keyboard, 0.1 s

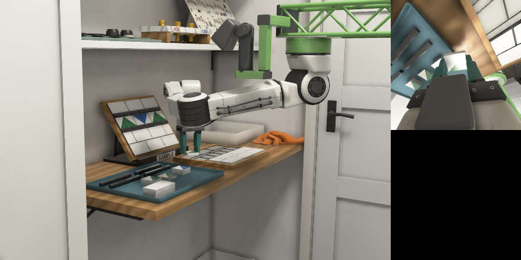R -18 362 1773, -1 100 -4, 86 3 51, 48. Base. Camera 438, 0 16 99, 100 -1 0

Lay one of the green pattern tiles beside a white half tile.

> d11 r1 w21 e4 j1 x10
